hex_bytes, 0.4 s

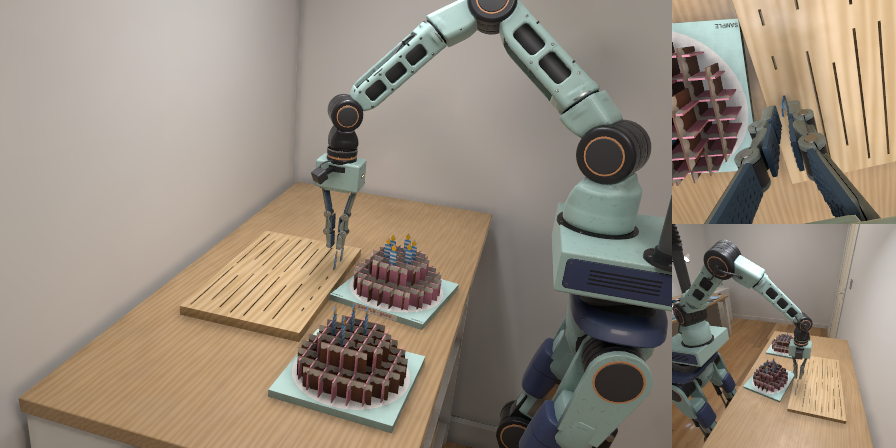R 35 572 1328, -1 100 1, -95 -1 31, 10. Base. Camera 669, 2 37 93, 100 -6 0

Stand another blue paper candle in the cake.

8027FD8F4800800800ED6800800800
